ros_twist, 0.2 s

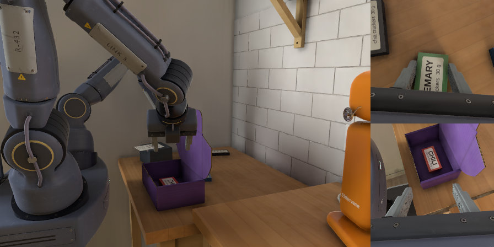R 350 -123 217, 10 66 -74, 99 -15 0, 70. L 559 357 19, 55 -25 -80, -41 -91 1, 54. Base. Camera 228 -796 403, 22 96 -19, 97 -23 -1

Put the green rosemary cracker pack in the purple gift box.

right_twist: {linear: {x: 0.000, y: 0.000, z: 0.000}, angular: {x: 0.00, y: 0.00, z: 0.00}}
right_gripper: {position: 0.070}
left_twist: {linear: {x: 0.002, y: -0.001, z: 0.053}, angular: {x: 0.02, y: -0.03, z: 0.00}}
left_gripper: {position: 0.049}
cmd_vel: {linear: {x: 0.000, y: 0.000}, angular: {z: 0.00}}
